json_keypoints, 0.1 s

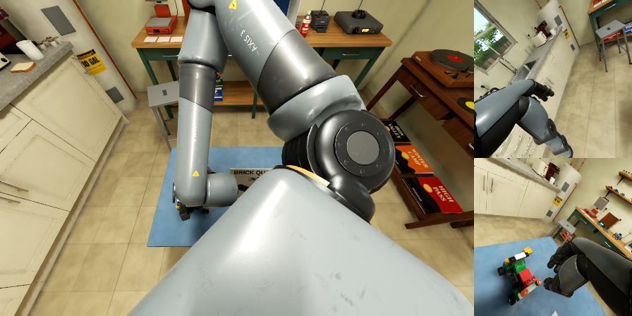R 333 -113 201, 7 6 -100, 97 -23 5, 20, tips 17 29 124, 25 65 125, 6 65 125, -13 40 66. L 434 470 413, 1 0 -100, -100 0 -1, 96, tips 17 13 122, 29 -106 123, 6 -107 125, -18 -107 121. Base. Head -46 58. Camera 99 -51 723, 37 -39 -85, -72 -69 0
{"right": {"points": [324.4, -120.1, 320.9, 313.4, -108.3, 200.3, 352.2, -117.3, 202.5], "thumb": [16.7, 28.8, 123.7], "index": [25.2, 65.3, 125.2], "middle": [5.6, 65.0, 124.8], "ring": [-13.1, 40.5, 65.8]}, "left": {"points": [432.7, 470.2, 533.2, 375.7, 470.5, 412.7, 491.7, 470.3, 413.7], "thumb": [16.9, 12.7, 122.0], "index": [29.1, -106.0, 123.5], "middle": [5.6, -106.9, 124.6], "ring": [-18.0, -107.0, 121.0]}, "base": [0.0, 0.0, 0.000], "head": [-0.810, 1.007]}

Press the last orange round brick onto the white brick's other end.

{"right": {"points": [314.9, -115.6, 331.9, 302.8, -104.4, 211.3, 341.8, -113.5, 213.2], "thumb": [16.8, 28.2, 123.7], "index": [24.7, 65.4, 125.2], "middle": [5.6, 65.1, 124.8], "ring": [-13.2, 40.1, 66.6]}, "left": {"points": [432.0, 471.0, 533.4, 375.2, 471.1, 412.9, 491.1, 470.8, 414.0]}, "base": [0.1, 0.0, 0.000]}
